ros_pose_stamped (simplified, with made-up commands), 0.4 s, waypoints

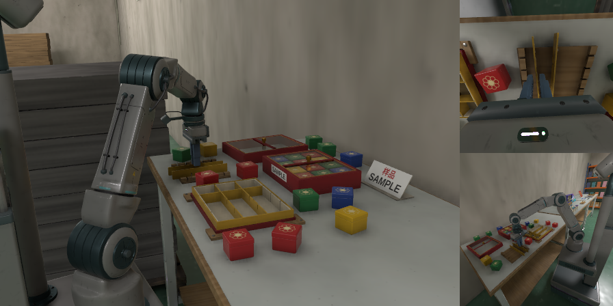R 441 369 56, 0 0 -100, 13 99 0, 13. Base. Camera -89 -847 453, 46 85 -27, 88 -48 -3
pose: {position: {x: 0.4410, y: 0.3691, z: 0.0559}, orientation: {x: 0.064, y: 0.998, z: 0.002, w: 0.001}}
gripper: {position: 0.0129}
base: {forward: 0.0000, left: 0.0000, turn_left: 0.000}

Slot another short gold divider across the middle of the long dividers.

pose: {position: {x: 0.4418, y: 0.3695, z: 0.0330}, orientation: {x: 0.062, y: 0.998, z: 0.002, w: 0.001}}
